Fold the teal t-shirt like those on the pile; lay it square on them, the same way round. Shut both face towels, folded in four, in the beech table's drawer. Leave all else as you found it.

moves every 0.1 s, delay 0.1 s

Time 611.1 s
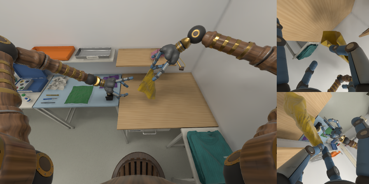C552 R526609390433574504426433504000t500493681i615500677m501506682r384500677e648561313 L475664383588547503497500600059t500540679i644500660m500461679r354500657e375546332 E500552

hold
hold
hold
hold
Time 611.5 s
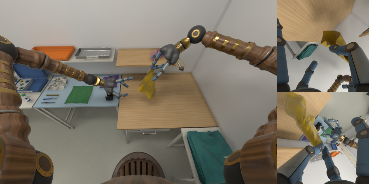C552 R526609390433574504426433504000t500493681i615500677m501506682r384500677e648561313 L475664383588547503497500600059t500540679i644500660m500461679r354500657e375546332 E500552

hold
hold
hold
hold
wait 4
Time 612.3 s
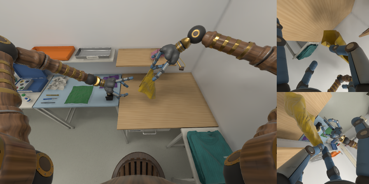C552 R526609390433574504426433504000t500493681i615500677m501506682r384500677e648561313 L475664383588547503497500600059t500540679i644500660m500461679r354500657e375546332 E500552

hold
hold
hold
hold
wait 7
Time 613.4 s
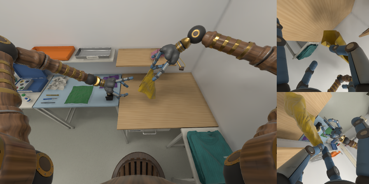C552 R526609390433574504426433504000t500493681i615500677m501506682r384500677e648561313 L475664383588547503497500600059t500540679i644500660m500461679r354500657e375546332 E500552

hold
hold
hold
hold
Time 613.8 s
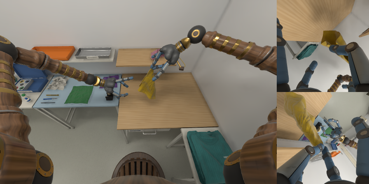C552 R526609390433574504426433504000t500493681i615500677m501506682r384500677e648561313 L475664383588547503497500600059t500540679i644500660m500461679r354500657e375546332 E500552

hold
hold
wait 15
L503501501500500498500t500499500
L505503504500500496500i502500498m500501499e498520502
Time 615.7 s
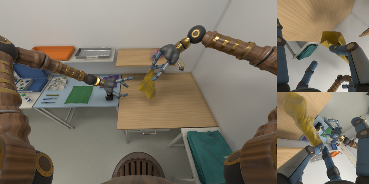C552 R526609390433574504426433504000t500493681i615500677m501506682r384500677e648561313 L475664383588547503497500600059t500540679i644500660m500461679r354500657e375546332 E500552

L507505505500500495500t500498500i503500497m500501500e496526501
L506505505500500495500t500498500i502500498m500502500e497527501
L508505505501500495500t500496499i502500498m500504499r501500501e498528501
Re498503503 L509505504501500495500t500498500i503500497m500502500r500500501e498529500
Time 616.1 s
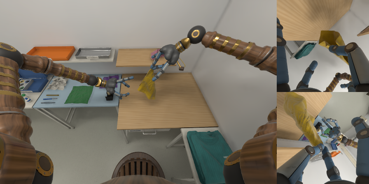C552 R526609390433574504426433504000t500493681i615500677m501506682r384500677e648561313 L478665386591541502497500600056t500538679i643500660m500462679r354500657e373555332 E500552

L510504504500499494500t500497499i503500497m500504499
L509505503500499494500t500494498i501500499m500508497r504500504e500530500
L510504504501500493500t500499500i504500496m500501500r501500500e501532499
L511505503501500493500t500495498i502500498m500506498r501500501e501533498
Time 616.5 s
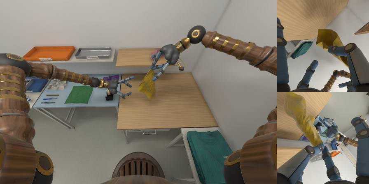C552 R526609390433574504426433504000t500493681i615500677m501506682r384500677e648562313 L482668388594533503497500600048t500534678i642500661m500466678r355500659e371566331 E500552

L512504502500499493500t500501501i505500496m500498502r497500497e502532498
L512504500500500493500t500498500i504500496m500502500r499500499e503531498
Re497497503 L512502500500500494500t500494497i501500499m500509496r503500502e504527498
L513502499500500496500t500500501i504500496m500501500r498500498e504523498
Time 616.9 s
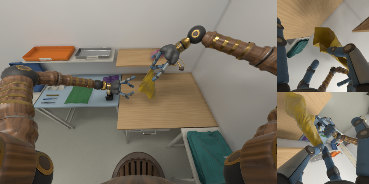C552 R526609390433574504426433504000t500493681i615500677m501506682r384500677e648561313 L488669389597523502498500600044t500532678i642500661m500468678r356500659e371579330 E500552

L514501499t500495498i502500498m500508497r498500498e504520498
L514501498t500504503i506500495m500494504r494500494e505514500
L514500497t500499499i505500496m500501500r496500496e507508503
L513500495t500504502m500494503r495500496e507505504
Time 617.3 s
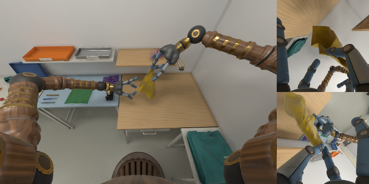C552 R526609390433574504426433504000t500493681i615500677m501506682r384500677e648560313 L494670389598519502498500600034t500528677i640500663m500474676r360500663e372587329 E500552

L510499493i503500497e504504502
L507499491e502503501
L506498489r495500496e500501500
L506498489t500499500m500501500r497500497e500503499
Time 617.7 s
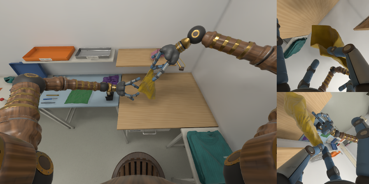C552 R526609390433574504426433504000t500493681i615500677m501506682r384500677e648560313 L498671387598519502498500600043t500531679i645500658m500469679r357500660e373588329 E500552

L507497492m500501500e502502501
L507497495t500498500m500502500e504500503
L508497497t500497499i499500501m500504499r501500501e506502504
L508497498t500500501i501500500m501500500r499500500e506502504
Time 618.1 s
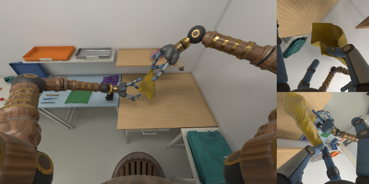C552 R526609390433574504426433504000t500493681i615500677m501506682r384500677e648560313 L501670384598519502497500600041t500530679i646500658m500470679r354500658e372588329 E500552

L505498498t500501500m500500501e506503504
Lt500501500m500499500e504501503
hold
hold
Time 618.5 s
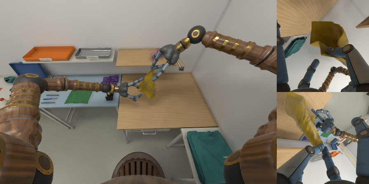C552 R526609390433574504426433504000t500493681i615500677m501506682r384500677e648560313 L504669384598519502498500600040t500530679i646500658m500470679r354500658e373589329 E500552

hold
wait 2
L499500499
hold
L499499499
